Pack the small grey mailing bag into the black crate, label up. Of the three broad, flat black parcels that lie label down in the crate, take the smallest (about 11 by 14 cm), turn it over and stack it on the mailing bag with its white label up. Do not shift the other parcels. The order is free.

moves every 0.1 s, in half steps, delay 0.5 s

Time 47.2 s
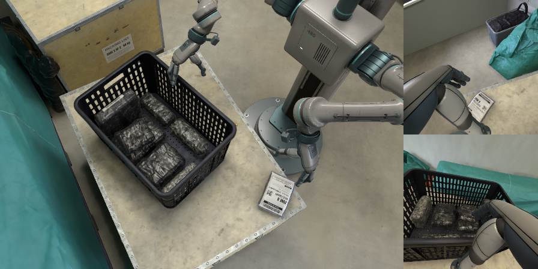C565 R494738416517592466406505465093t515490622i521603619m504605623r487605619l472601598e524708527 L571732330462593502440474576093t515510622i521397619m504395623r487394619l472398598e661682356

hold
Lt500502500i500498499m500499500
Lt500509498i500490495m500494497r500497499l500499500
Lt498518493i500480488m500485491r500494497l499494496
Lt500522487i500476482m500479485r500481488l499489492
Lt502518486i500484486m500481485r500476482l498483485
Lt500510489m500490490r500482485l498485485
Lt500504494i500497496m500494493r500491491
Lr500497496
Rt500501500i500499500m500499500r500499500l500499500 Lt500499500i500501501m500499500r500501500l500498498
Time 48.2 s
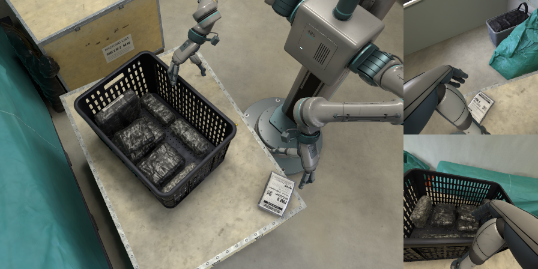C565 R494738416517592466406505465093t515490622i521603619m504605623r487605619l472601598e524708527 L571732330462593502440474576093t514523618i521382612m504385617r487390617l471395596e661682356

R514492493499496504500t500512500i500489503m500488500r500488500l500492504 L501518501501496499500t500496503i500506505m500504504r500506505l501504505
R537480485498490511500 L504546501504490496500t500495503r500505505
R552474474500484518500t500511500i500492502m500489500r500490499 L508574499507482493500t500495503i500506505m500505504r500504504l501504505
R557476465504482525500t500511500i500491502m500489500r500490499l501495502 L511594499508478491500t500495503i500505504m500504504r500504504
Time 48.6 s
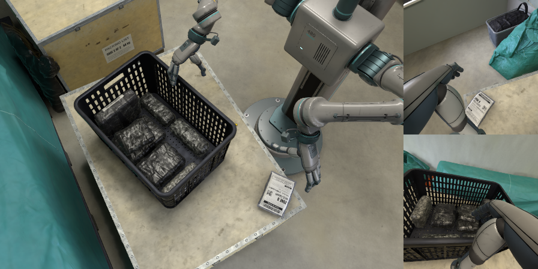C565 R494738416517592466406505465093t515490622i521603619m504605623r487605619l472601598e524708527 L571732330462593502440474576093t515537605i521370600m504370604r487368601l469379580e661682356

R550486462509480526500t500511500i500483501m500488500r500488500l501494502 L513604501505476491500t500496504m500504504r500504503
R539500462513480528500t500509500m500488500r500487500l500494502 L514604502502476489500t500497502i500501501m500499500
R530508463517482526500t500507500m500493500r500494500l500495502 L516604503498478487500t500492505i500503502m500501500
R525514463518482524500t500505500m500495500r500495500l500496502 L517606502492480485500t500500501i500500501m500501501
